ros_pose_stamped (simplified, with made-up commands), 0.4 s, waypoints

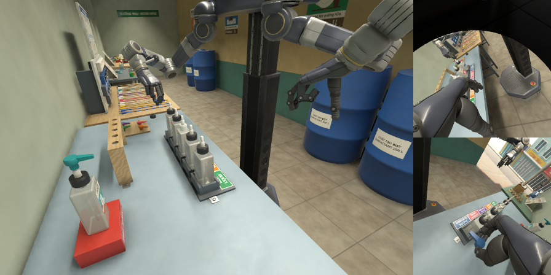R 417 -165 974, 0 -1 -100, -15 99 -1, 17, tips 15 31 124, 23 63 125, 6 63 125, -10 42 56, -22 42 51. L 242 449 1036, -1 0 -100, 0 100 0, 94, tips 15 8 124, 24 -101 125, 6 -101 125, -10 -40 66, -21 -39 60. Base. Camera 759 663 1222, -53 -71 -46, -79 62 -5
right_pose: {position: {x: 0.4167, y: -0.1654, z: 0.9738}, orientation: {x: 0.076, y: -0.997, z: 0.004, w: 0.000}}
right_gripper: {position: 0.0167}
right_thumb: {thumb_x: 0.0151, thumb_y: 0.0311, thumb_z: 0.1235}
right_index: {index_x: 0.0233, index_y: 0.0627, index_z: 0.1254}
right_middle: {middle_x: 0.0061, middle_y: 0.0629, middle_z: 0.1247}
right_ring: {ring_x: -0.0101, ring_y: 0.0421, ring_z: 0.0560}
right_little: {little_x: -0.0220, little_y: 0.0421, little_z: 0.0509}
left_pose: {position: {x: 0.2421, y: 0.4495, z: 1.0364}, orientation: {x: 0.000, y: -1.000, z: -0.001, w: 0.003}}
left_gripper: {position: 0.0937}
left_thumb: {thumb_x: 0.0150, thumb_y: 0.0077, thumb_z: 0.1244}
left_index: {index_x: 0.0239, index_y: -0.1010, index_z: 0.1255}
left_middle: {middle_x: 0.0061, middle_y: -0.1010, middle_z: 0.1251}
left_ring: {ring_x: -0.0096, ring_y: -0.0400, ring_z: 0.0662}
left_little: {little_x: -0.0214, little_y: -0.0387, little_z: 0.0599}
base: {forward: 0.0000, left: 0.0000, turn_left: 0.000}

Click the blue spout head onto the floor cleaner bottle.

right_pose: {position: {x: 0.4022, y: -0.0805, z: 1.0177}, orientation: {x: 0.010, y: -1.000, z: 0.001, w: 0.001}}
right_gripper: {position: 0.0018}
right_thumb: {thumb_x: 0.0173, thumb_y: 0.0516, thumb_z: 0.1167}
right_index: {index_x: 0.0216, index_y: 0.0523, index_z: 0.1218}
right_middle: {middle_x: 0.0055, middle_y: 0.0536, middle_z: 0.1205}
right_ring: {ring_x: -0.0105, ring_y: 0.0416, ring_z: 0.0567}
right_little: {little_x: -0.0215, little_y: 0.0417, little_z: 0.0512}
left_pose: {position: {x: 0.2420, y: 0.4495, z: 1.0363}, orientation: {x: 0.000, y: -1.000, z: -0.001, w: 0.003}}
left_gripper: {position: 0.0938}
left_thumb: {thumb_x: 0.0150, thumb_y: 0.0079, thumb_z: 0.1246}
left_index: {index_x: 0.0238, index_y: -0.1006, index_z: 0.1255}
left_middle: {middle_x: 0.0060, middle_y: -0.1012, middle_z: 0.1251}
left_ring: {ring_x: -0.0096, ring_y: -0.0399, ring_z: 0.0661}
left_little: {little_x: -0.0212, little_y: -0.0386, little_z: 0.0599}
